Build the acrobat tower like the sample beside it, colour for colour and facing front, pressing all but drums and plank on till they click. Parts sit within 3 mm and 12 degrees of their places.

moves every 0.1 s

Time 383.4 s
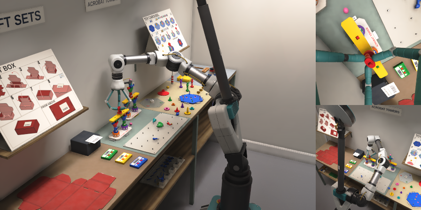C524 R445720716502600491505491401016t500486667i513507667m487507667e527654758

hold
hold
hold
Rt500501500i498499499m503499498
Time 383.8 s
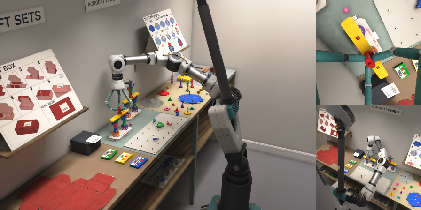C524 R445720717502600491505491401016t500486667i513507667m487507667e527655759

Rt500500501i500500501m500500501
Rt500499500i501500500m499500500
Rt500498499i501501500m499501500
Rt500498499i501501499m499501499
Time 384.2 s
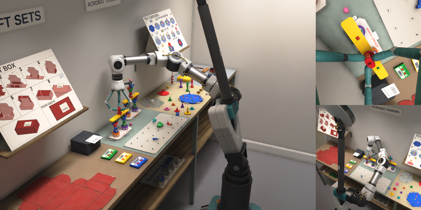C524 R445721717502600491505491401019t500484666i514508667m486507667e526655759

R501499498i501501500m499501500
hold
hold
Rt500499501
R501496499m499501501
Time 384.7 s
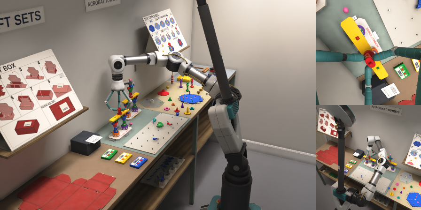C524 R445721716502600491505491401021t500483667i515509667m485508667e527655759

R501492499
R501487500
R501483500
R503482501500499500500t500494500i505503500m495503500
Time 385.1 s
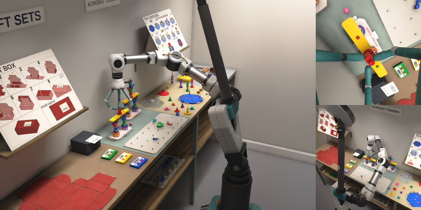C524 R445718717502600491505491401022t500483667i515509667m484509668e527654758

R507483503501496500500t500489500i510505500m491505500
R514488504501492501500
R522495506502487501500
R530503508503483501500m499501500
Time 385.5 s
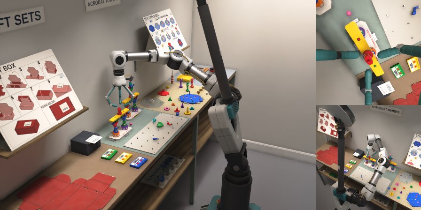C524 R448714718501600492512492401043t500472667i524514667m476514668e529652760

R536509510504479501500
R540514510504477501500
R542517511504476500500
R543519511504475500500e523500529
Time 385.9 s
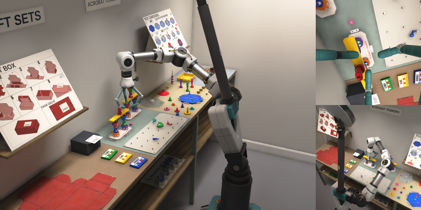C524 R460718722501600496534496406043t500472667i525514667m476514668e536650769

R543521511504475500500
R544522511505475500500
R545523510505475499500
R544523511505475498500
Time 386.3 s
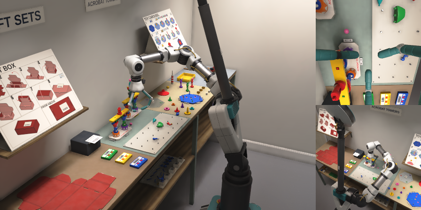C524 R473725726501600502557501418043t500472667i525514667m476514668e543650778

R544523510504474498500
R544524511504474498500
R543526511504475498500
R543527511504475497500
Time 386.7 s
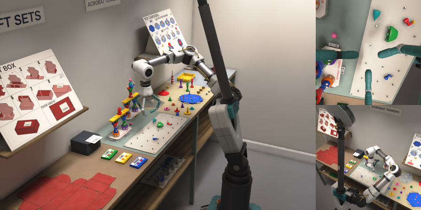C524 R486732730502600507577503436043t500472667i525514667m476514668e550653785

R543528511505475497500
R541529511504476497500
R538529510504478497500
R532528508503482497500e512511514
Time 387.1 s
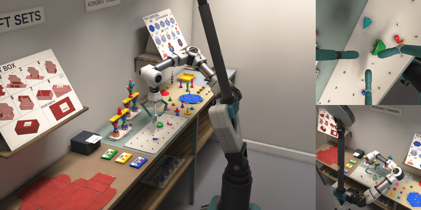C524 R498741734502599511591503458043t500472667i525514667m476514668e555657791

R524525507503487498500
R515519504502492498500
R508511502501496499500
hold
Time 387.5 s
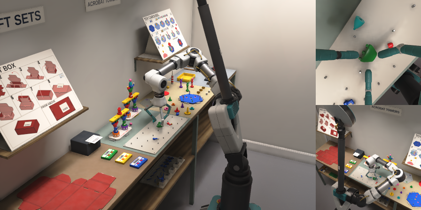C524 R504748736503599514595502469043t500472667i525514667m476514668e557659793

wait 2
R501499499
hold
R501503499
R501511501
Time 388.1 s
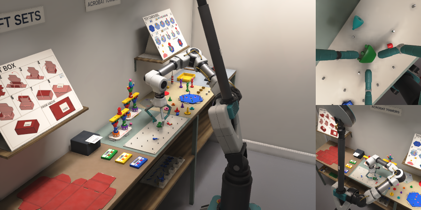C524 R505749736503599514595501470043t500472667i525514667m476514668e557659794

R501518502
R501521502
R501518501
hold
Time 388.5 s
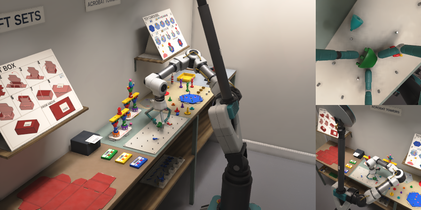C524 R505755737503599514595501470043t500472667i525514667m476514668e556662794

hold
R501501499
Rt500505500i496498500m504497500
hold
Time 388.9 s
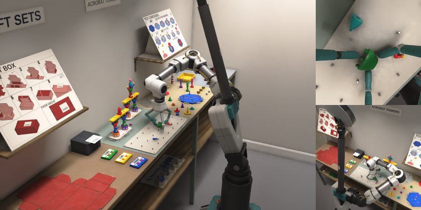C524 R505756737503599514595501470041t500473667i524513667m477513668e556662794

Rt500505500i496498500m504498500
Rt500500501i496498500m501500500
Rt500502499i498499499m503499498
Rt500504497i496498498m506497497
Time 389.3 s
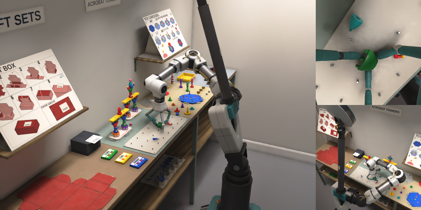C524 R505756737503599514595501470035t500476668i521512668m479512668e556663795

hold
Rt500504498i496498498
Rt500503500i496498499
Rm503498499
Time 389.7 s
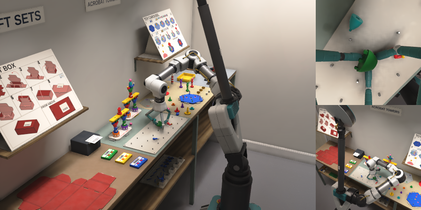C524 R505756737503599514595501470029t500479666i519511666m482511666e556663795

hold
hold
R500495499m504498499
R500491499500500501500
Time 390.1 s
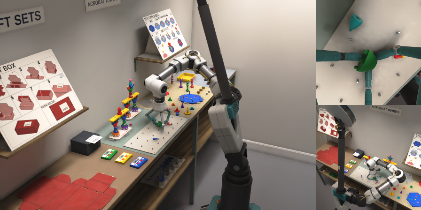C524 R505756737503599514595501470029t500479667i519511667m482510666e556662795

R497484498501500503500
R494478496502500505500
R487473493504500509500
R481469489505500514500e502478491
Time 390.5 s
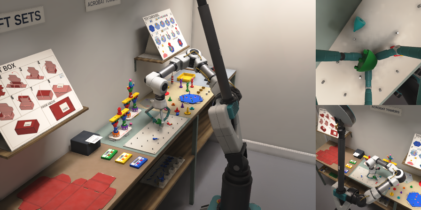C524 R503751737499599515595506470029t500479667i519511667m482510667e557660794

R475467487506501518500e500475487
R471466485507501521500e499472484
R468467484508501523500
R467469484508501524500
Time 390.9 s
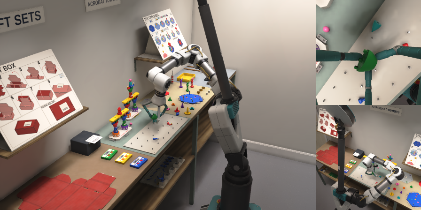C524 R493741733480595522592527470029t500479667i519511667m482510667e556651789

R466470484508501525500
R466470484508501525500
R466472484508500525500
R465472483508500525500
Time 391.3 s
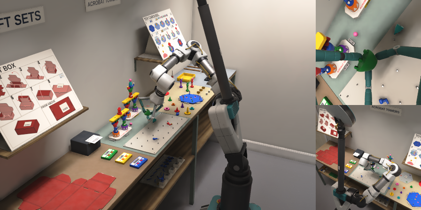C524 R481732730457585531581552472029t500479667i519511667m482510667e553644782

R465474484507500525500
R465474484507500525500e487483472
R465475484507500525500
R464475484507500525500
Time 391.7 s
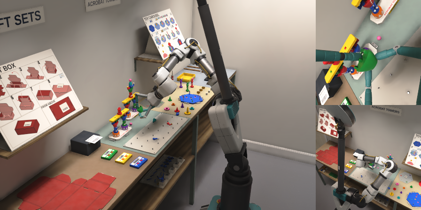C524 R469723726437568537565572477029t500479667i519511667m482510667e549638773

R463475485507500525500
R462476486507500525500
R460477486507500525500
R460478487507499525500e477500468
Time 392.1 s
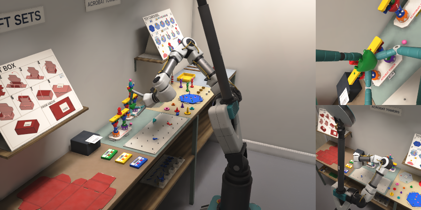C524 R456714722422547541544588483029t500479667i519511667m482510667e543636763

R460480489507499523500
R462482491506499521500
R467487495505499516500
R473491498503500512500
